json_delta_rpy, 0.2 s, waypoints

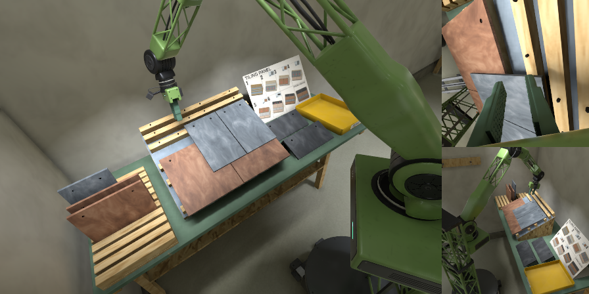R 853 -82 240, -16 20 -97, 80 -55 -24, 28. Camera 321 501 712, 39 -65 -65, -90 -40 -15

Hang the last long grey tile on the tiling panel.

{"arm": {"position": {"x": 13.4, "y": 50.6, "z": 8.2}, "rotation": {"roll": -0.5, "pitch": -4.9, "yaw": -0.4}}}
